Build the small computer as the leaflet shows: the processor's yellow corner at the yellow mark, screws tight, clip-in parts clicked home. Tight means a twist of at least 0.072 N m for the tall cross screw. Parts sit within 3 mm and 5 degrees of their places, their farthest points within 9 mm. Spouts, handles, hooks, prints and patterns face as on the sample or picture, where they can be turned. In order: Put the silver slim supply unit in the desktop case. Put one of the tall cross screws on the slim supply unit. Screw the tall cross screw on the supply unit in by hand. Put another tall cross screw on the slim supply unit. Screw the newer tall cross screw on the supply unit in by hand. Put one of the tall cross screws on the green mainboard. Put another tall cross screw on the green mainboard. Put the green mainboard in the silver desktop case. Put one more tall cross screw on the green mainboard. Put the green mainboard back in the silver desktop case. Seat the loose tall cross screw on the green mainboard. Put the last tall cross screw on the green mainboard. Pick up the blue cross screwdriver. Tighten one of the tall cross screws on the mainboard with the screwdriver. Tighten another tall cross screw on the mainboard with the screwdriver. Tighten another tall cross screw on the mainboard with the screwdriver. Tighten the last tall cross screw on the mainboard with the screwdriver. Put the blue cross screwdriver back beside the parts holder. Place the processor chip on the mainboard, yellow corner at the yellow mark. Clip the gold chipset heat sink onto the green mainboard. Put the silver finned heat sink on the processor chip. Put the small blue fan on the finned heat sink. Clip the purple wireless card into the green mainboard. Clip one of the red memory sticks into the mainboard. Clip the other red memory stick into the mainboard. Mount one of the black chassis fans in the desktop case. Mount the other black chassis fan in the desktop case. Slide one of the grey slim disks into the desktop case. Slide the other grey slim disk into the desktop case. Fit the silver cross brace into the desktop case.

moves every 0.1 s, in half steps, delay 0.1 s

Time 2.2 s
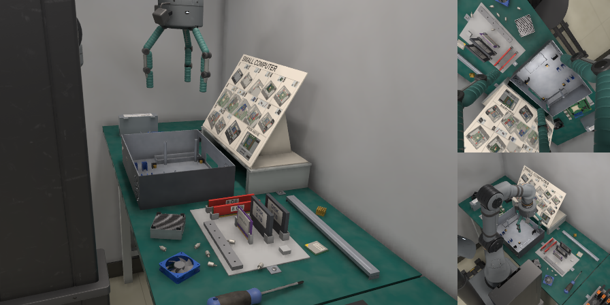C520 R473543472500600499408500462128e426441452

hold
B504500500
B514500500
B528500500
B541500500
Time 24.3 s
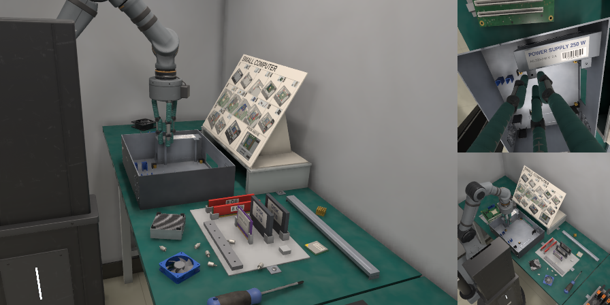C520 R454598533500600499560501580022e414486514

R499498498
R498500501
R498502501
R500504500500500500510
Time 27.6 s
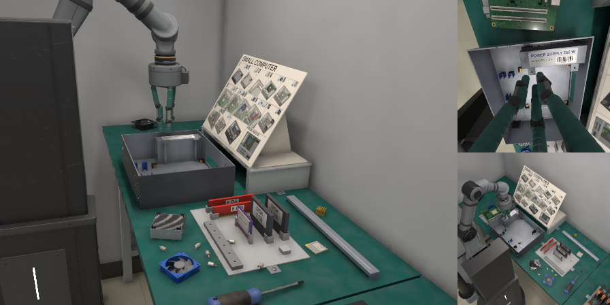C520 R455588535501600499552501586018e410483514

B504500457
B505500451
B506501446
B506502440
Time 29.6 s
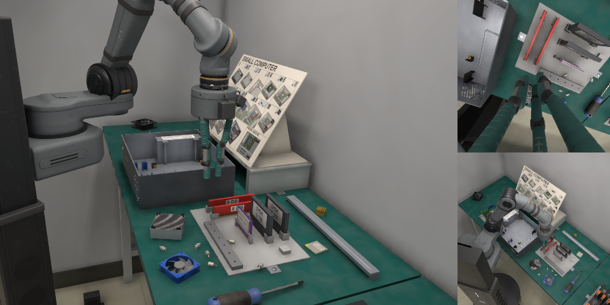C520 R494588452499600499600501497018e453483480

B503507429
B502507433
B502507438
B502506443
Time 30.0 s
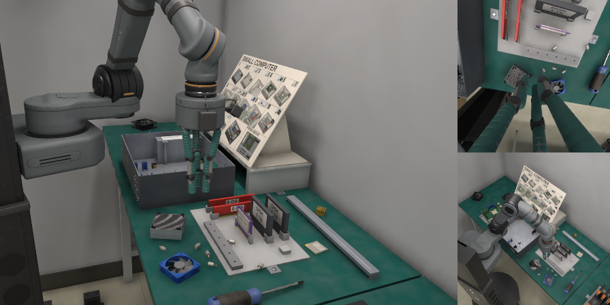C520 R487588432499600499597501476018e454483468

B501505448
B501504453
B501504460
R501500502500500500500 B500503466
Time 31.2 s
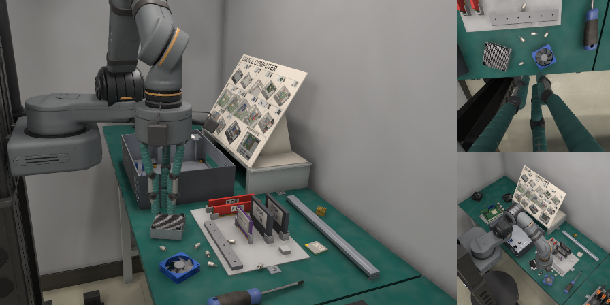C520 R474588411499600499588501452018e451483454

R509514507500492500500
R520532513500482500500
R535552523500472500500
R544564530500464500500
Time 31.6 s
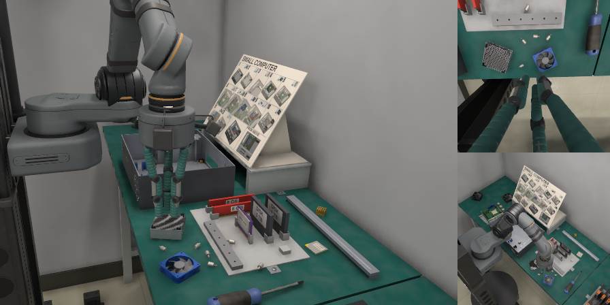C520 R476591412499600499591501457018e452484454

R548570534501460497500
R548568533501462497500
R536554524499470498500
R526534516499480498500
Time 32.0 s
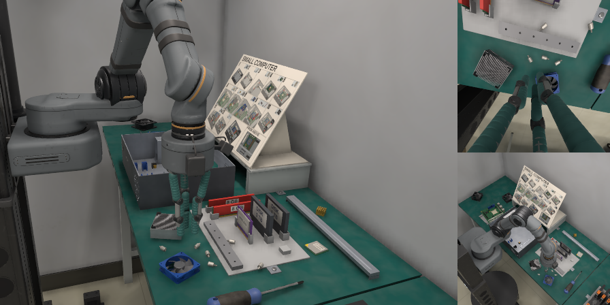C520 R486606419499600500599501484018e461490451

R512516508499490498500
hold
hold
hold
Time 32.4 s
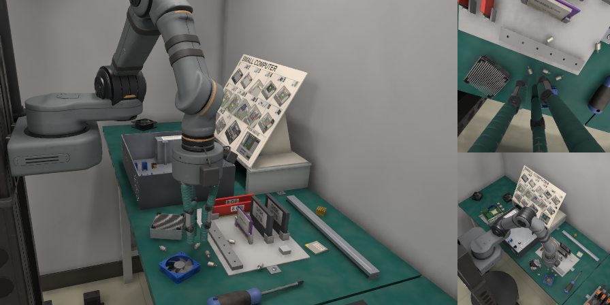C520 R489611421500600500600500493018e464493451

R497508503502490499500
R497520508502482499500
R497528508500486500500
R498532505500492500500
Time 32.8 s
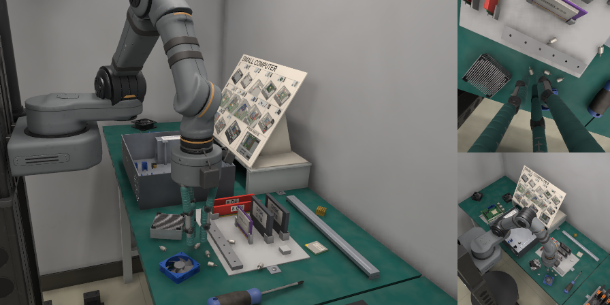C520 R489612422500600500600500500018e464494450

R499526503500496500500
R498518501
hold
hold
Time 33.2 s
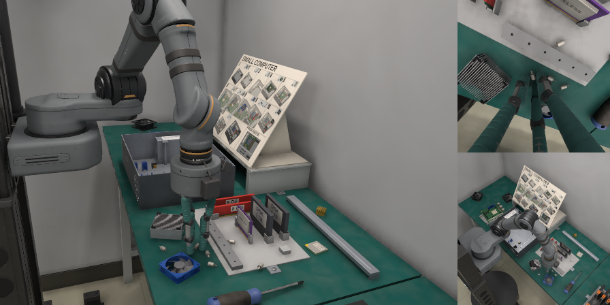C520 R488618423500600500600500504018e466496448

hold
R500502500
R500504500
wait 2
R500502500500500500491
hold
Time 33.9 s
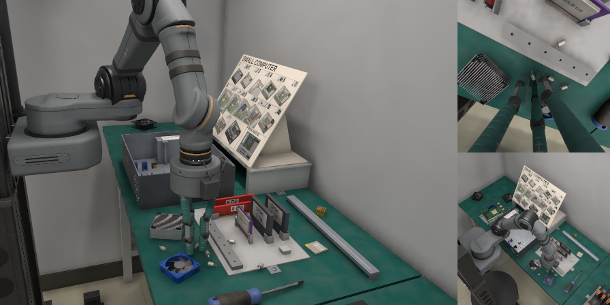C520 R488618423500600500600500504018e466496448

hold
hold
R502500499
hold
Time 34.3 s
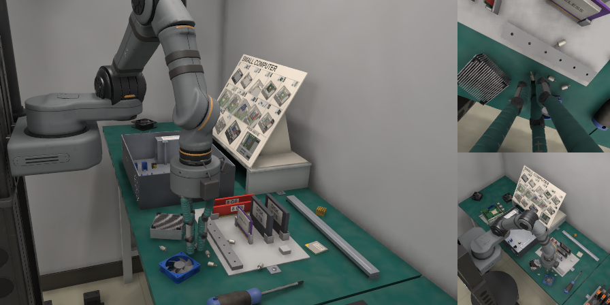C520 R488618423500600500600500504012e466497448

hold
hold
R500486500
R500470504497496499500
R499460518492488497500
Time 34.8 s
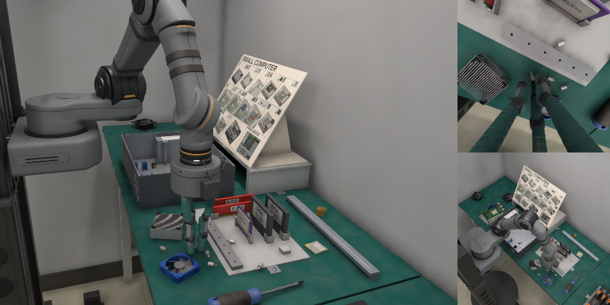C520 R488617422500600500600500504012e466496448

R496456534485478495500
R494456561476466494500
R492458581470458495500
R492460592467456498500
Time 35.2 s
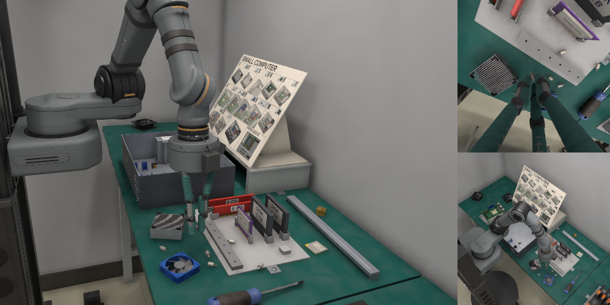C520 R488608429505599490598497520012e460488462

R493462591468456500500
R493466589467458503500
R491466590465460505500
R492464587466462507500
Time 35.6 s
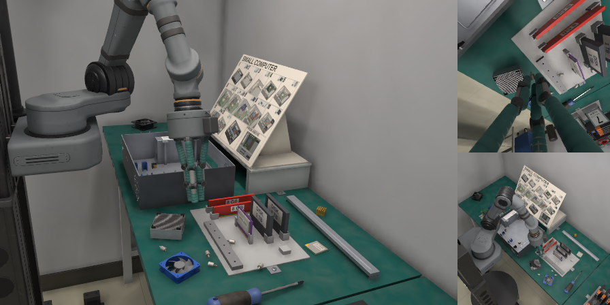C520 R486600449514594469586504550012e446483490

R494466582466464507500
R497472572469468508500
R497478557474476506500
R500484537484484504500
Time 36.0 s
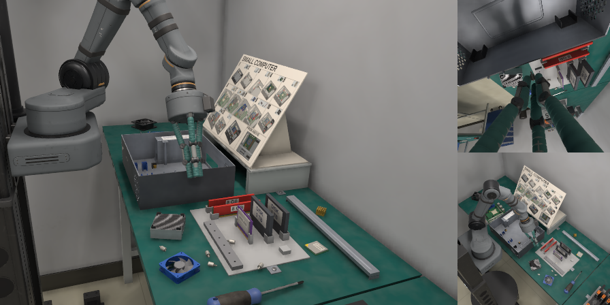C520 R484593466520585452570522568012e434484508

R500494517493492503500
hold
hold
hold
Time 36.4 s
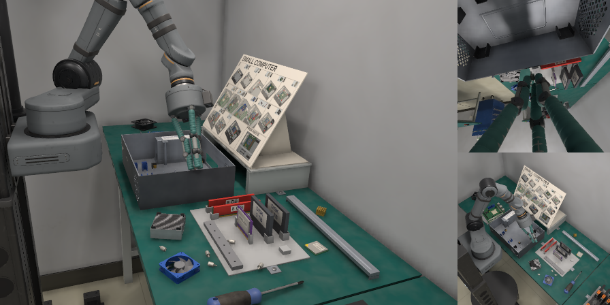C520 R484591471523582447564529571012e432484512

R501512504503500501500
R504522505
R503514507
R497500510503500503500
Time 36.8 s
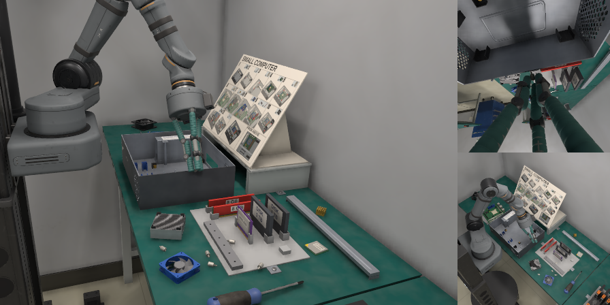C520 R484593472522582448564528572012e434485512

R496494510516500507500
R495498509526500511500
R499498507536500516500
R499496507543500517500
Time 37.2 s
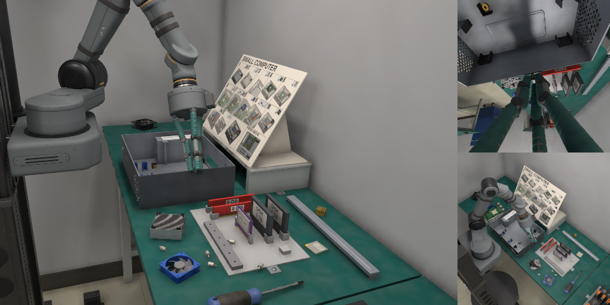C520 R484593474518588456563524574012e434483510

R502496506540500514500
R500498506532500511500
R500500506519500505500
hold
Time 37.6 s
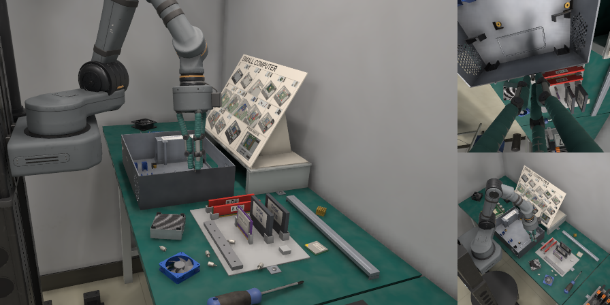C520 R484592474507598481561510578012e439479501

hold
R500494500
R502486495501500502500
R500474500
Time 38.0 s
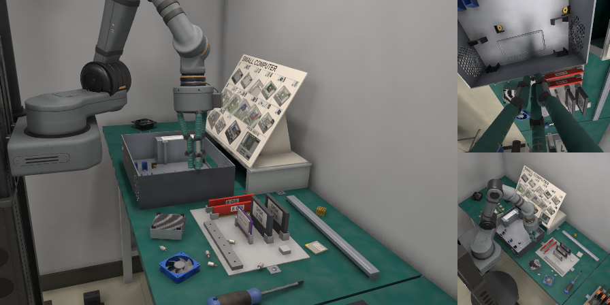C520 R484592475507599485561508579012e439479500

R494468511503500501500
R481474538
R470486564505500502500
R457500593508500503500
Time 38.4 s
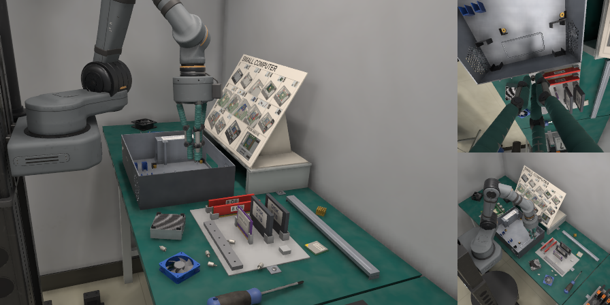C520 R482586478506599486561507579012e434477502

R449508609508500503500
R444512617508500503500
R443512620510500504500
R443512620510500504500
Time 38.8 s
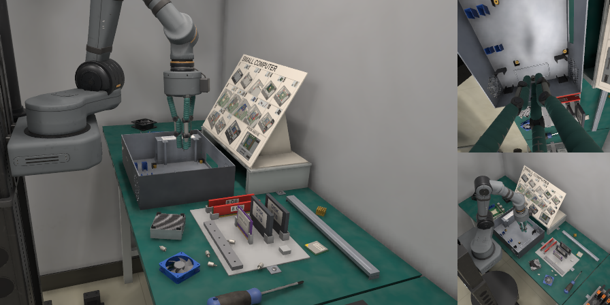C520 R472587499504599491561505579012e424476510

R445512619510502504500
R446512612510502504500
R453510599510500504500
R466508572508500503500
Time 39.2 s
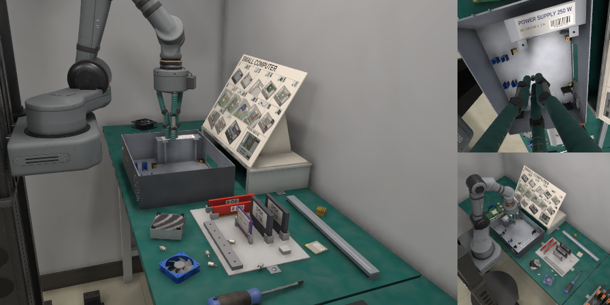C520 R459590524501600497562502579012e417476516

R479504549505500502500
R489502526
hold
hold
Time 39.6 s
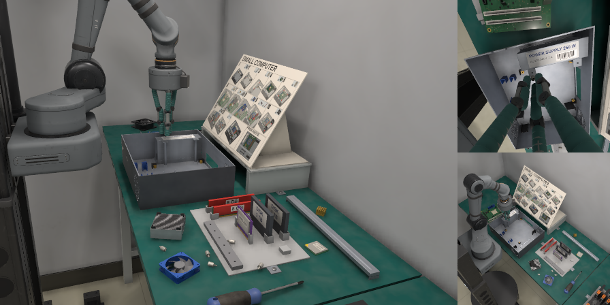C520 R454591535500600500562500579012e415477519

R502500499
R500502500
R499510498
R499520496
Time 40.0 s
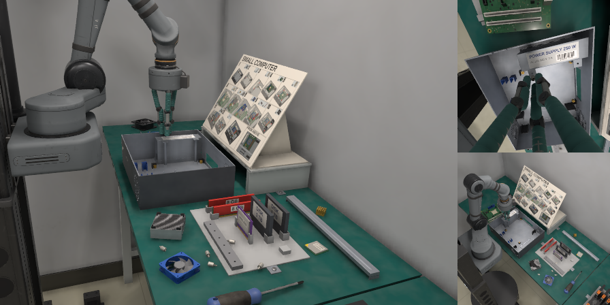C520 R454591535500600500562500579012e415477519

R499520498
R500512500e501506508
R500506500
hold
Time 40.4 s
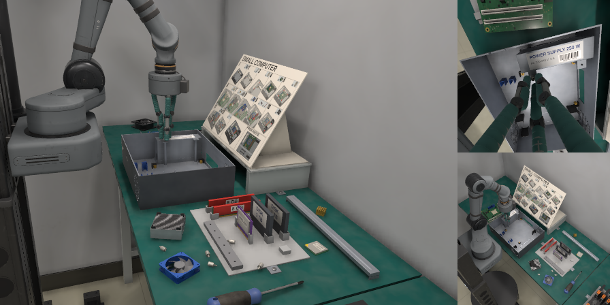C520 R454595535499600500562500579012e417478521

hold
hold
hold
R500502500
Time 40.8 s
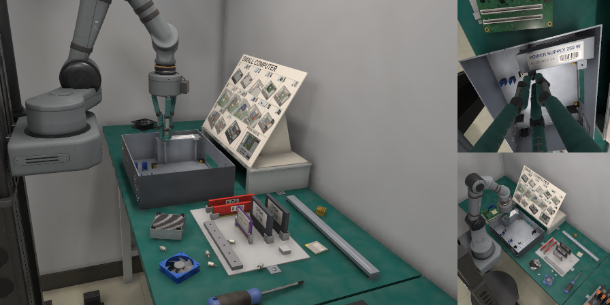C520 R454595535499600500562500579012e417478521

hold
hold
hold
R500500500
